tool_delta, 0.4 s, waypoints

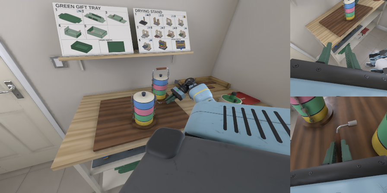R 166 416 596, -79 56 -24, -29 0 96, 15. L -356 125 -87, 30 49 82, 77 39 -51, 36. Base. Head -56 32. Camera 484, 0 53 85, 100 0 0

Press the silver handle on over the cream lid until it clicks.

R509500494500500500486 L500500500 B500500500 E500500
